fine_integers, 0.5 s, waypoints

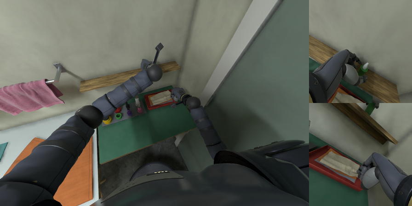R 559 -250 76, 40 10 -91, 91 6 41, 0, tips 21 44 80, 18 48 124, 6 44 74, -10 40 66, -23 39 59. L 671 -139 282, 61 -57 -54, -68 -73 0, 27, tips 15 -18 124, 15 -76 125, 6 -44 74, -10 -41 66, -21 -39 59. Base. Camera 122 -17 652, 58 -14 -81, -23 -97 0
55945,-24957,7644,19362,21104,5142,0,2145,4413,8050,1750,4755,12447,584,4369,7429,-1021,3991,6592,-2262,3892,5929,67093,-13937,28183,23147,-9168,12591,2666,1473,-1810,12396,1530,-7550,12521,624,-4403,7413,-996,-4058,6631,-2096,-3943,5920,0,0,0

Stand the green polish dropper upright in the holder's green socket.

55948,-24958,7638,19361,21105,5142,0,2192,4372,8140,1764,4694,12411,609,4376,7506,-1024,3990,6656,-2255,3876,5973,67574,-14437,28167,23147,-9182,12577,2672,1451,-1789,12396,1529,-7557,12519,624,-4404,7425,-1000,-4063,6651,-2070,-3944,5918,-2,0,-3
